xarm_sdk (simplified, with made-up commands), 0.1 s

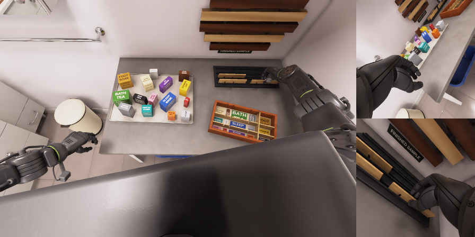R 536 -573 51, 8 -1 -100, 97 -23 8, 12, tips 13 27 105, 20 52 106, 5 52 106, -9 34 56, -18 33 50. L 323 283 141, 8 -6 -99, -78 61 -10, 12, tips 13 -26 105, 20 -52 105, 6 -51 105, -9 -34 56, -18 -33 50. Base. Head -12 66. Camera 111 -12 728, 40 -8 -91, -20 -98 0
right.set_servo_cartesian([536.3, -572.8, 51.2, 175.3, -0.3, 76.8])
right.set_gripper_position(128)
right.move_thumb(12.7, 26.9, 104.5)
right.move_index(19.7, 51.6, 105.6)
right.move_middle(5.2, 51.8, 105.5)
right.move_ring(-8.6, 33.8, 55.8)
right.move_little(-17.7, 33.3, 50.2)
left.set_servo_cartesian([323.2, 283.2, 140.6, -174.1, 0.2, -128.1])
left.set_gripper_position(131)
left.move_thumb(12.5, -26.5, 104.5)
left.move_index(20.1, -51.8, 104.8)
left.move_middle(5.7, -51.2, 105.1)
left.move_ring(-8.6, -33.7, 55.6)
left.move_little(-18.3, -33.0, 50.0)
base.move(0.0, 0.0, 0.0)
head.move(-11.6, 66.0)

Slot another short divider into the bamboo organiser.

right.set_servo_cartesian([536.6, -572.8, 46.5, 175.3, -0.2, 76.8])
right.set_gripper_position(130)
right.move_thumb(12.8, 26.7, 104.5)
right.move_index(19.8, 52.0, 105.4)
right.move_middle(5.2, 51.6, 105.4)
right.move_ring(-8.7, 34.2, 55.7)
right.move_little(-17.3, 33.3, 50.3)
left.set_servo_cartesian([323.1, 283.0, 140.6, -174.0, 0.2, -128.1])
left.set_gripper_position(128)
left.move_thumb(12.6, -26.3, 104.1)
left.move_middle(5.7, -50.8, 104.4)
left.move_ring(-8.6, -33.7, 55.7)
left.move_little(-18.1, -33.1, 50.1)
base.move(0.0, -0.1, 0.0)
head.move(-11.6, 65.9)
